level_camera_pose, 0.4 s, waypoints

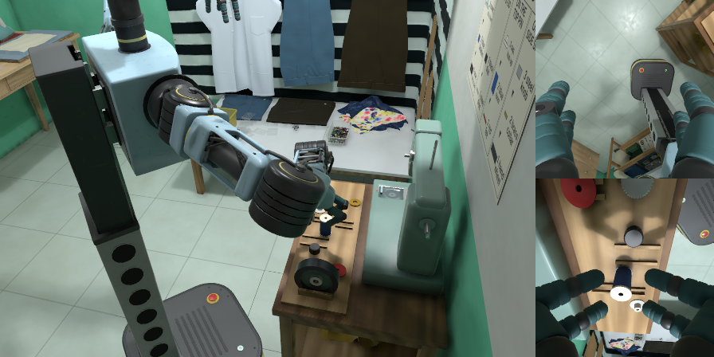R 92 726 792, 11 98 14, -96 7 27, 34, tips 18 -25 109, 19 25 110, -19 25 110, -19 -25 110. L -154 344 1308, 0 100 0, 48 0 -88, 112, tips 19 66 131, 19 -66 131, -19 -66 131, -19 66 131. Base. Camera 819, -3 59 80, 100 5 0
R523681448511598514404507527034t500500500i500500500m500500500r500500500 L462586577500600500548500412112t500500500i500500500m500500500r500500500 B500500500

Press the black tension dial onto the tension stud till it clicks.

R521683447506599515404501527034t500498501i500501500r500500499 L462586577500600500548500413112
